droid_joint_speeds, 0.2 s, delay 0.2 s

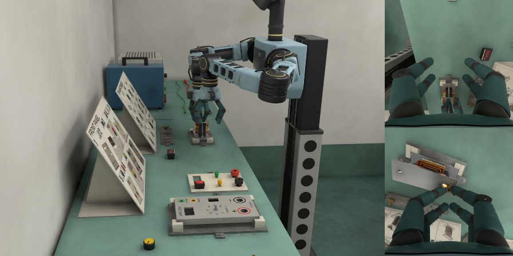R joints 82 9 -88 97 82 -91 -20, 382 56 111, 0 0 -100, -32 95 0, 8, tips 18 -12 130, 19 12 130, -19 9 129, -19 -8 128. L joints 76 70 -72 132 -90 97 60, 363 236 161, 0 0 -100, 100 -1 0, 55, tips 19 36 131, 19 -35 131, -19 -35 131, -19 36 131. Torso joints 726. Base. Camera 581 1778 635, -9 -95 -31, -100 10 1

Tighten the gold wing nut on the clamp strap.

[-0.03, 0.08, 0.01, 0.07, -0.02, 0.03, 0.71, 1.00, -0.001, -0.010, 0.007, 0.000, 0.009, 0.010, 0.000, 0.012, 0.011, 0.000, -0.013, 0.011, -0.01, 0.00, -0.01, 0.00, -0.02, -0.01, 0.00, 0.50, 0.000, 0.000, 0.000, 0.000, 0.000, 0.000, 0.000, 0.000, 0.000, 0.000, 0.000, 0.000, 0.006, 0.000, 0.000, 0.00]
